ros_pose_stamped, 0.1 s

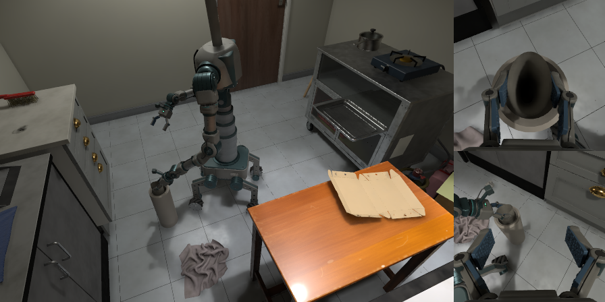R 426 79 690, 36 74 -57, 90 -44 0, 96. L 414 327 403, 71 0 -71, 0 -100 0, 52. Base. Camera -235 1353 1712, 12 -73 -68, -99 -13 -4
right_pose: {position: {x: 0.4263, y: 0.0794, z: 0.6896}, orientation: {x: -0.751, y: -0.469, z: -0.394, w: 0.247}}
right_gripper: {position: 0.0960}
left_pose: {position: {x: 0.4143, y: 0.3268, z: 0.4027}, orientation: {x: -0.924, y: -0.002, z: -0.381, w: 0.000}}
left_gripper: {position: 0.0524}
base: {forward: 0.0000, left: 0.0000, turn_left: 0.000}

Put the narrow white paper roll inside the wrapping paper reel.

right_pose: {position: {x: 0.4263, y: 0.0794, z: 0.6895}, orientation: {x: -0.751, y: -0.469, z: -0.394, w: 0.247}}
left_pose: {position: {x: 0.4134, y: 0.3268, z: 0.3988}, orientation: {x: -0.925, y: -0.002, z: -0.379, w: 0.000}}
left_gripper: {position: 0.0441}
base: {forward: 0.0001, left: 0.0000, turn_left: 0.000}
